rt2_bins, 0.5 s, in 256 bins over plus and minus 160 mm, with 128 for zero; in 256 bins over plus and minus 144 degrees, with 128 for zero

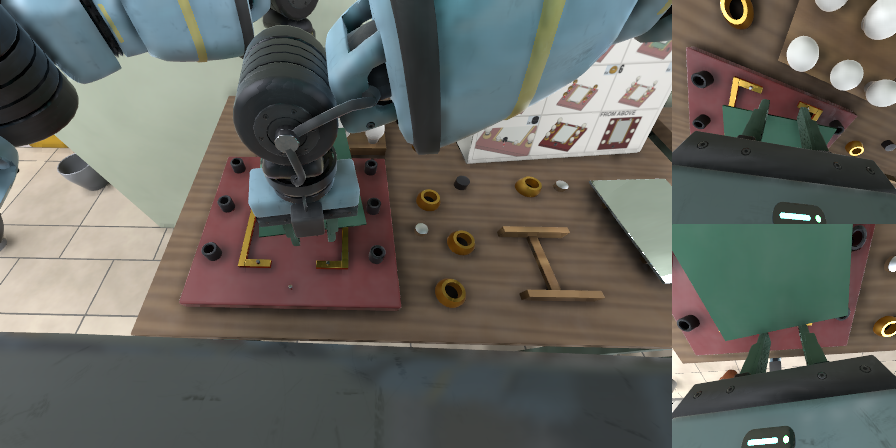R 381 41 910, 2 -1 -100, 17 -99 1, 40. L 617 82 913, -2 0 -100, 17 -99 -1, 40. Base. Camera 204 2 1228, 52 2 -85, 4 -100 0

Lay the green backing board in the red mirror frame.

0 117 156 104 128 128 120 162 119 129 104 128 128 120 162 128 128 128
